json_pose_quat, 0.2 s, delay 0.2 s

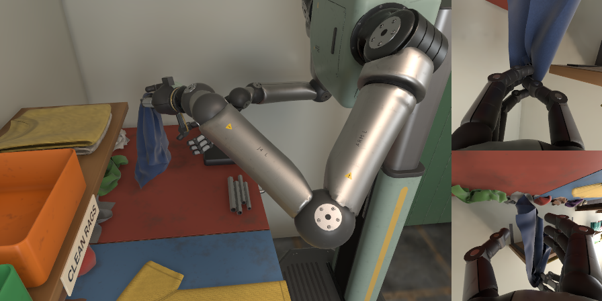R 513 -102 953, 78 50 -37, -54 84 -1, 59, tips 0 -39 145, 23 38 147, 0 38 146, -23 38 146. L 588 -8 1152, 56 -78 -28, 81 58 -1, 0, tips 0 2 143, 23 2 143, 0 -13 148, -23 2 143. Base. Camera 444 830 1511, -5 -84 -54, -100 7 -3
{"right": {"position": [0.513, -0.102, 0.953], "rotation": [0.538, -0.236, 0.794, 0.155], "gripper": 0.059, "thumb": [0.000, -0.039, 0.145], "index": [0.023, 0.038, 0.147], "middle": [0.000, 0.038, 0.146], "ring": [-0.023, 0.038, 0.146]}, "left": {"position": [0.588, -0.008, 1.152], "rotation": [0.533, 0.362, 0.712, -0.280], "gripper": 0.000, "thumb": [0.000, 0.002, 0.143], "index": [0.023, 0.002, 0.143], "middle": [0.000, -0.013, 0.148], "ring": [-0.023, 0.002, 0.143]}, "base": [0.000, 0.000, 0.000]}

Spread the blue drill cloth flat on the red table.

{"right": {"position": [0.512, -0.102, 0.953], "gripper": 0.060}, "left": {"thumb": [0.000, -0.009, 0.137], "index": [0.023, 0.003, 0.143], "middle": [0.000, 0.003, 0.142], "ring": [-0.023, 0.002, 0.142]}}
